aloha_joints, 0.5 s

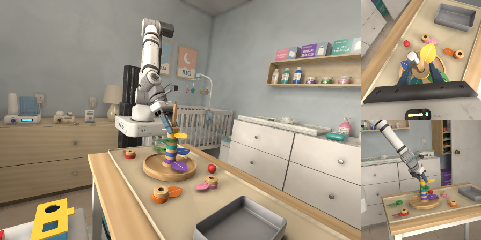R joints 21 21 125 70 28 69, 561 -84 173, 50 27 -82, 48 -88 0, 45. Torso joints 487. Base. Camera 1093 -462 320, -78 60 -16, 59 80 10
[0.370, 0.358, 2.179, 1.216, 0.487, 1.203, 0.41, 0.487, 0.000, 0.000, 0.000]

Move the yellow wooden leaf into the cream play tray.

[0.370, 0.236, 2.124, 0.947, 0.571, 1.513, 0.32, 0.487, 0.000, 0.000, 0.000]
